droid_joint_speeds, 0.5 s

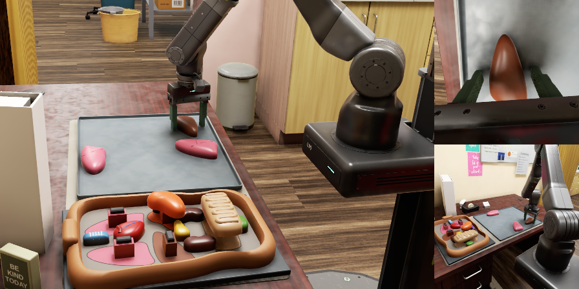R joints 34 54 90 0 35 -134, 430 -325 774, 0 0 -100, 98 19 0, 75. Torso joints 451. Camera 750 1120 1401, -25 -87 -42, -97 25 5

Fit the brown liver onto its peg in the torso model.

[0.00, 0.00, -0.01, 0.00, 0.01, 0.00, 0.58, 0.000]
